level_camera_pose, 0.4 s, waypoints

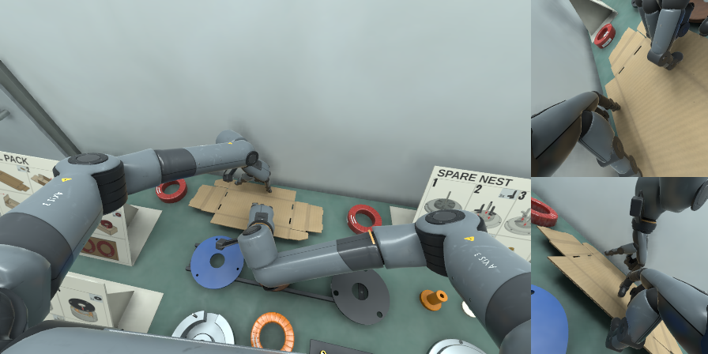R -22 671 334, 2 99 14, 9 -14 99, 23, tips 18 19 107, 26 73 109, 6 44 75, -13 40 67. L -40 688 505, -23 96 16, -97 -23 1, 71, tips 17 13 122, 29 -107 123, 6 -44 75, -13 -40 67. Base. Head 6 52. Camera 718, 0 79 62, 100 0 0
R495668334502599514509486599023t500500500i500500500m500500500r500500500 L490672376477596516403477501071t500500500i500500500m500500500r500500500 B500500500 E500500

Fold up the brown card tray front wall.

R497657340502599514509486599008t499509499 L490675375473595516404472502072t500500499i501496497 E499499
